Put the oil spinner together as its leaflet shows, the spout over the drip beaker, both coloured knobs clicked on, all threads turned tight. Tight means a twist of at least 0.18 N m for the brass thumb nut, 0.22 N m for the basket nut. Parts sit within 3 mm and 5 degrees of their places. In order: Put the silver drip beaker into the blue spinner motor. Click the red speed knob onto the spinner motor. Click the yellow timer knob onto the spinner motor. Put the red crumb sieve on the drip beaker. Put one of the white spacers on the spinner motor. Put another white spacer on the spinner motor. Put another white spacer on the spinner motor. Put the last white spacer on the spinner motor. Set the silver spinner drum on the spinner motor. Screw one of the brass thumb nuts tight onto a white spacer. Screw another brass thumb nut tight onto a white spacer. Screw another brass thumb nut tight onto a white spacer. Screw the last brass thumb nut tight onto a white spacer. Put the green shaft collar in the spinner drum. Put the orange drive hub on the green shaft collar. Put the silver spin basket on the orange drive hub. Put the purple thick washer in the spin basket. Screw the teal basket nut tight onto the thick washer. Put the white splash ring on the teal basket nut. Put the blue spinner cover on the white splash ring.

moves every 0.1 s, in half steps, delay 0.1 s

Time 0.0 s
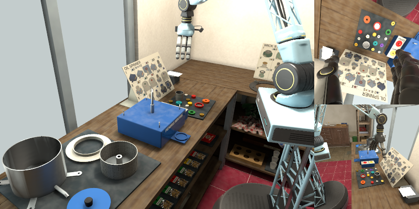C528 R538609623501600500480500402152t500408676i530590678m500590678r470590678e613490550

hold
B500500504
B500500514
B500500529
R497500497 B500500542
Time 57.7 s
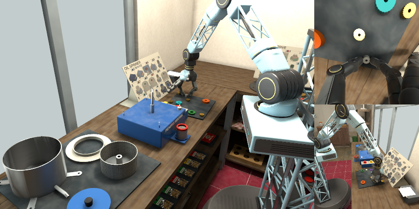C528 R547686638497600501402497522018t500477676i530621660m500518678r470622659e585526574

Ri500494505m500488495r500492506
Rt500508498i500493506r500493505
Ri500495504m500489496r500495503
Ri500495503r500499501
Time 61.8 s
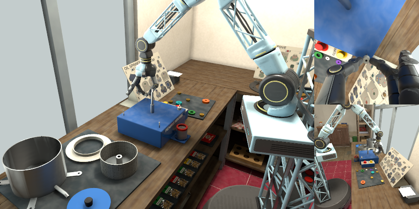C528 R482654572501600500401501512016t500478676i530602674m500517678r470604673e558509530

R500512500
R499524498
R497530499
R500526500
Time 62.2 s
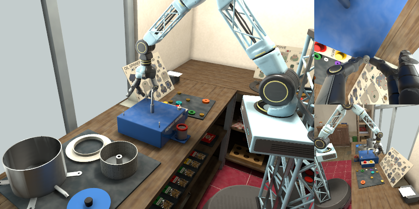C528 R482658572501600500401501512016t500478676i530602674m500517678r470604673e556510531

R500520500
R500514500t500508497i500506496m500490497
hold
hold
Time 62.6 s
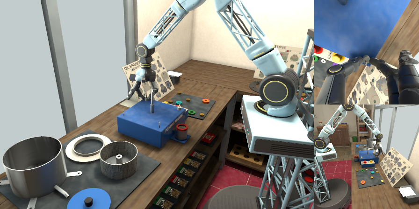C528 R481661572501600500401501512016t500478676i530602674m500518678r470604673e554512532

hold
R500502500
Rt500506498i500504498m500492497r500503498
R500502500500496500500t500502499i500501499m500497499r500501499
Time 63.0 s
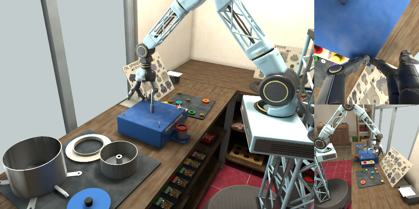C528 R482661572501600500401501512016t500478676i530603673m500518678r470604673e554512532

R500500500500490500500t500499500i500499500m500501500r500501500
Ri500499501
Rt500499500i500496502m500501500r500502499
Rt500499500m500501500
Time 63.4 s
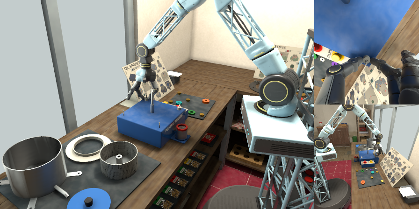C528 R481661572501600500400501508020t500477676i530603673m500520678r470604673e555512532

Rt500497500i500504498m500504500r500504498
Rt500494500i500513492m500506500r500509494
R500490500t500496500i500515490m500504500
R500466500t500498500i500512491r500513490
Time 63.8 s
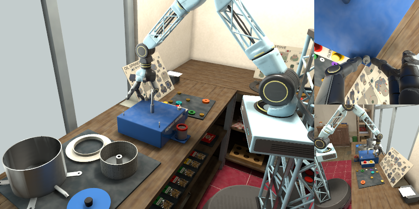C528 R482661572501600500400501508027t500473676i530609670m500524678r470609670e555512532

R502448499t500499500i500507494m500502500r500508494
R506444500500504500500i500505496m500501500
R521452504500512500500i500505496r500505496
R551466509502524499500i500506495r500505495
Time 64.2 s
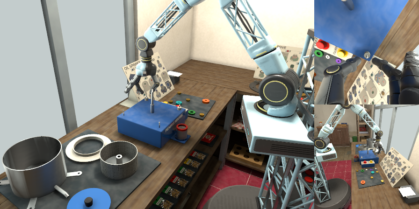C528 R483650572501600501401501512031t500472676i530614666m500526678r470618663e561506529

R584484514502536499500i500505496r500505495
R603512522501546502500i500505496r500505496
R608536530501554502500i500505496r500503497
R607552533501558502500i500505496e521494515
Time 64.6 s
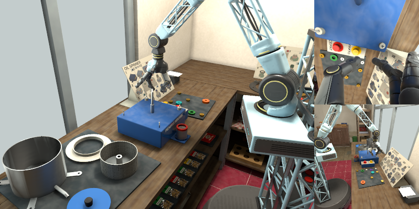C528 R501650576500600502408499538031t500472676i530617663m500526678r470620662e567501526

R603560533501560502500i500505495r500505496
R602566531501562502500i500505495r500503497
R598570526501564502500
R593572515501564502500i500503497r500505496
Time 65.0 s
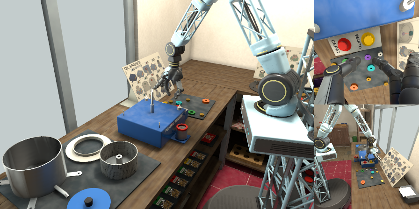C528 R522663583499600502434498575031t500472676i530620661m500526678r470619662e570501530

R583568506503558501500r500503497
R560554498503546501500i500503497
R536536493501530502500i500503497r500505496
R516518496500514500500i500506494r500507494
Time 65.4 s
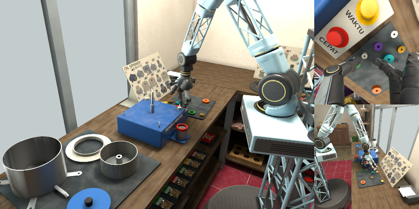C528 R538676583499600503468496595031t500472676i530618663m500526678r470617664e568504535

R504504498r500508493
hold
hold
R500518500t500501500m500499500
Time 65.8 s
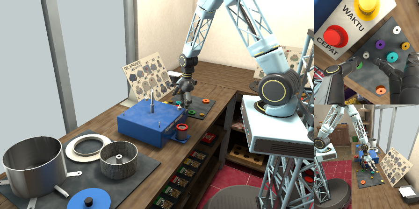C528 R539678583499600503471496596031t500472676i530619662m500526678r470622659e568505536

R499536498r500503497
R499540498
R499530498t500502500m500498500r500502498
R501518497t500505500m500495500
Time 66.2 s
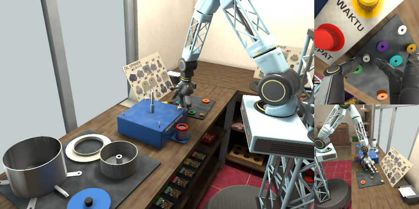C528 R539684583499600503471497596029t500472676i530619662m500525678r470622659e565509540

R500508500m500495500
R500502500t500505500m500495500r500503497
Rt500505500m500494500
Rt500505500m500494500
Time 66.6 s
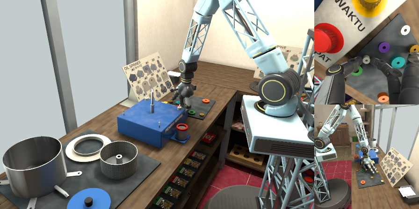C528 R539686582499600503471497596019t500477676i530619662m500520679r470621660e564510541

R501502502t500502499m500497498
Rt500504498i500503497m500493496r500501499
Rt500507497i500499501m500489495r500497503
R501498502t500508497i500495504m500489496r500493505
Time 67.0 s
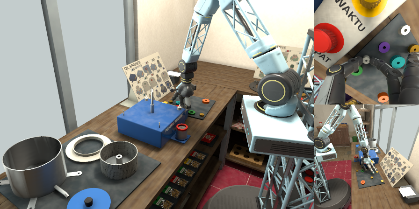C528 R539686582499600503471497596018t500477676i530618663m500518678r470620661e564510541

R500476500i500494504r500492506
R495448498i500494505r500492506
R478422494i500494504r500492505
R457408492i500492505r500493504
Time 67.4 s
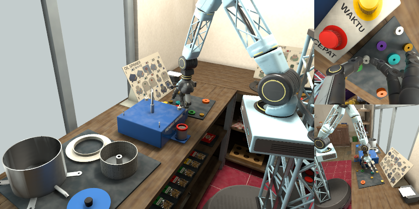C528 R537676582499600504471496596017t500478675i530610668m500518677r470610669e567504534

R434410489
R414418482i500495503r500494503
R401432477i500495502r500493504
R398442474
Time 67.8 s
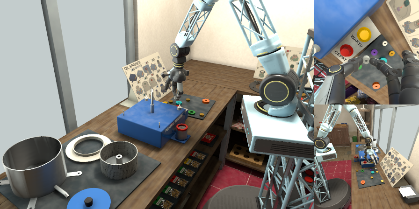C528 R523660579499600504471496596017t500478675i530604672m500518677r470603672e569499524

R395452468i500496502r500495503
R393460463i500495502r500497501
R392466455
R396472449
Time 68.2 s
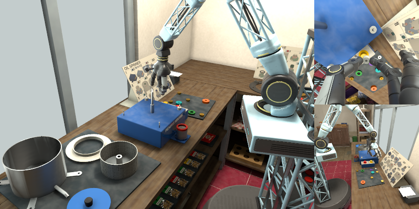C528 R498649571499600504471496596017t500478675i530597675m500518677r470597676e561500513

R401478440i500498501r500498501
R404484432
R408492422
R414496415
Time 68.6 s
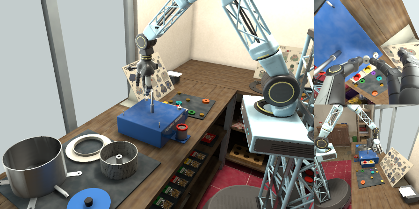C528 R480646559500600504471496596017t500478675i530595676m500518677r470595676e555502508

R421498410
R428500407
R435500404
R446500408
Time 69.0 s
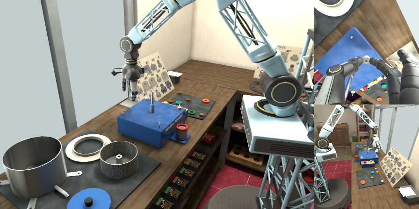C528 R463646539500600504471496596017t500478675i530595676m500518677r470595677e548506499

R460500426
R474500448
R486500473
R495500489498498501500
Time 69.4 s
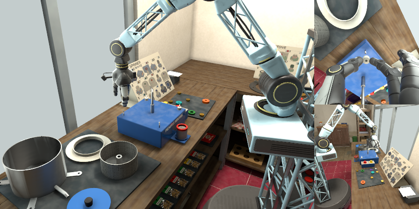C528 R455646525499600504471496596017t500478675i530595676m500518677r470595677e544508492

hold
hold
hold
R498514505498500501500
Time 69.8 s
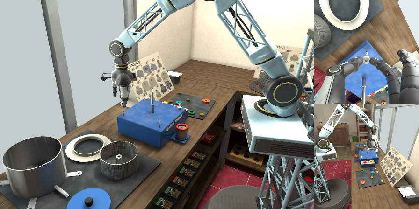C528 R455646525499600504470496595017t500478675i530595676m500518677r470595677e544508491

R497526508496500500500
R499534507495500498500
R499530503496500500500
R500524500
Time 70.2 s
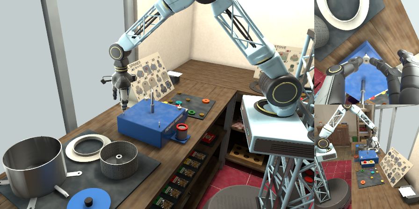C528 R455652526500600501470499595017t500478675i530595676m500518677r470595677e541511494

R500516500
R500508500
hold
hold
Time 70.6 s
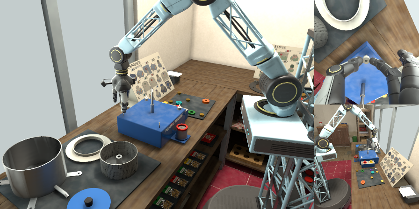C528 R455654526500600500470500596017t500478675i530595676m500518677r470595677e540512495

hold
R500512500
R500524500499500498500
R500530500
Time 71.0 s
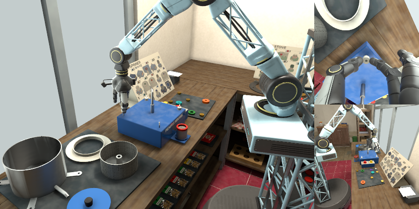C528 R455656526500600500470500596017t500478675i530595676m500518677r470595677e540513495

R500528500
R502522499
R500514500
R501506502
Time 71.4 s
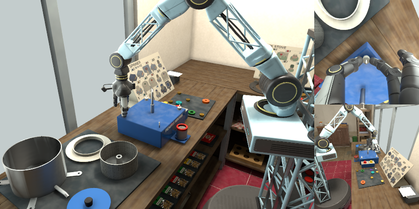C528 R455661526501600500470500595017t500478675i530595676m500518677r470595677e537516496

hold
hold
hold
R500500500500496500500t500504499m500495499
R500500500500492500500t500499500m500499500
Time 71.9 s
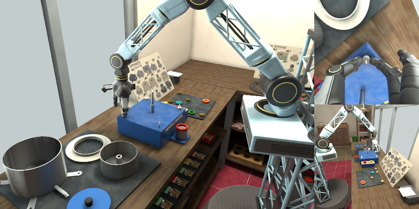C528 R455661526500600500469500595017t500478675i530595676m500518677r470595677e536516496

Rm500501500
Rt500499500
Rt500499500m500501500
Rt500499500m500501500
Rt500496500m500503500
R500492500t500496500
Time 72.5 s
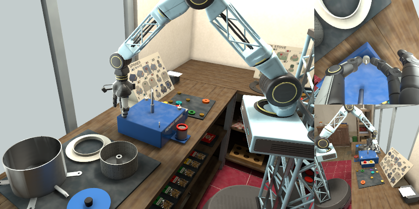C528 R455661526500600500467500594021t500476676i530595676m500520678r470595677e536516496

R500468500t500496500
R502450499i500511494m500503500r500511494
R503450501i500519489m500503500r500517491
R508464509499504498500i500522486m500503500r500519489
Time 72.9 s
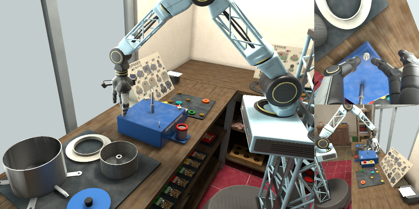C528 R455654526500600500467500594028t500472676i530600674m500523678r470600674e539513496

R524476525499514498500i500518488r500516489
R544484542500524500500i500512491r500512491
R565486561500538500500i500507494r500510492
R578486578499548498500i500504497
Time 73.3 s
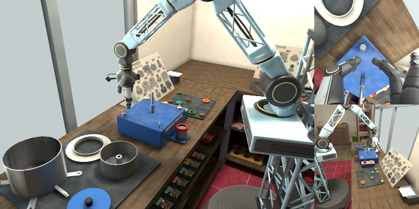C528 R461649532500600500479500598031t500472676i530621660m500525678r470620661e544509496

R588492584499552498500r500503497
R587496587501554497500i500501499
R586502590501556497500
R581508594501558497500i500500499r500504497
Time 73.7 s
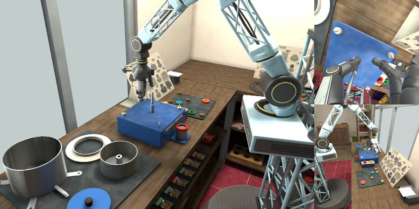C528 R480648550501600500519500598031t500472676i530623658m500526678r470622660e551504500

R578518597503558497500i500505496
R571526600504558498500i500505496r500503497
R564534601502558499500
R556544602502558499500i500502498
